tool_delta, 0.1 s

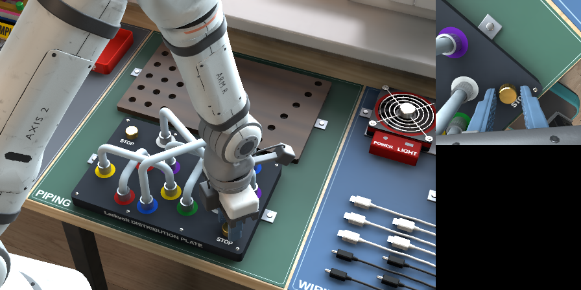R 12 907 641, 0 100 0, 40 0 -92, 30. Camera 939, -1 74 67, 100 1 0

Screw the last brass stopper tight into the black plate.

R500500500500500448500
